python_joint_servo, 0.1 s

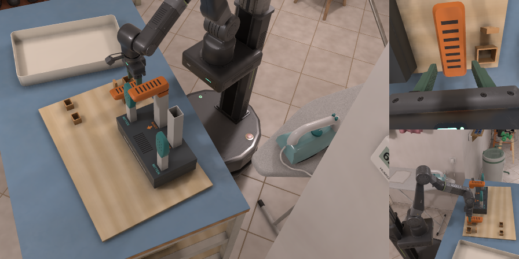R joints -5 30 91 0 59 18, 521 -21 105, 0 0 -100, -22 -97 0, 64. Torso joints 422. Base. Camera 1171 887 1278, -45 -40 -80, -72 69 6
arm.servo_j([-0.096, 0.531, 1.583, 0.004, 1.029, 0.318])
arm.gripper.move(0.064)
torso.move(0.422)
base.move(0.000, 0.000, 0.000)

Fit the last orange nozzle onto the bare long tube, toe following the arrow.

arm.servo_j([-0.095, 0.557, 1.602, 0.004, 0.984, 0.317])
